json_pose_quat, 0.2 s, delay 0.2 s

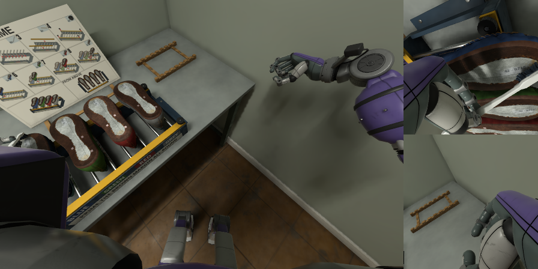R 544 -182 192, -13 81 -57, 99 12 -5, 13, tips 17 27 107, 17 67 108, 6 44 74, -10 40 66. L 237 527 177, 79 -59 -18, 45 35 82, 0, tips 15 -38 124, 22 -52 125, 4 -53 125, -13 -53 122. Base. Head 6 63. Camera 131 6 536, 45 5 -89, 10 -100 0
{"right": {"position": [0.544, -0.182, 0.192], "rotation": [0.361, -0.598, -0.655, -0.288], "gripper": 0.013, "thumb": [0.017, 0.027, 0.107], "index": [0.017, 0.067, 0.108], "middle": [0.006, 0.044, 0.074], "ring": [-0.010, 0.040, 0.066]}, "left": {"position": [0.237, 0.527, 0.177], "rotation": [0.630, 0.560, 0.527, 0.109], "gripper": 0.000, "thumb": [0.015, -0.038, 0.124], "index": [0.022, -0.052, 0.125], "middle": [0.004, -0.053, 0.125], "ring": [-0.013, -0.053, 0.122]}, "base": [0.000, 0.000, 0.000], "head": [0.100, 1.099]}

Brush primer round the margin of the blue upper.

{"left": {"position": [0.229, 0.489, 0.183], "rotation": [0.631, 0.559, 0.527, 0.107], "thumb": [0.018, -0.073, 0.105], "index": [0.019, -0.031, 0.114], "middle": [0.004, -0.044, 0.120], "ring": [-0.012, -0.046, 0.119]}, "head": [0.100, 1.098]}
